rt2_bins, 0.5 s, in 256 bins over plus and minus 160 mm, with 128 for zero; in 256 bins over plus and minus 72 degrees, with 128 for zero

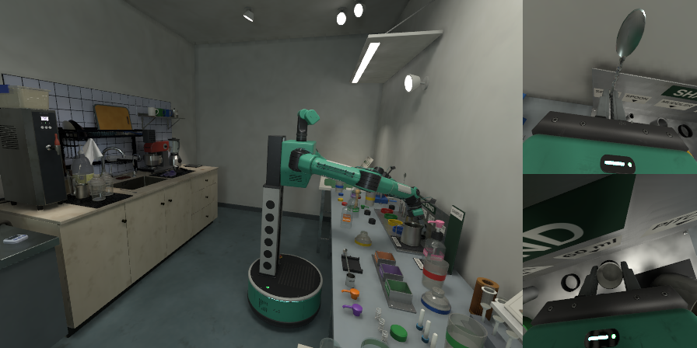R 793 -183 77, 42 -6 -91, -14 -99 0, 41. L 784 234 197, 86 0 -51, 0 -100 -1, 4. Base. Camera 230 -1623 605, -26 94 -20, 96 27 4

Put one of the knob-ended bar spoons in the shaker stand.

0 126 130 108 128 128 128 174 131 128 86 128 128 128 255 128 128 128
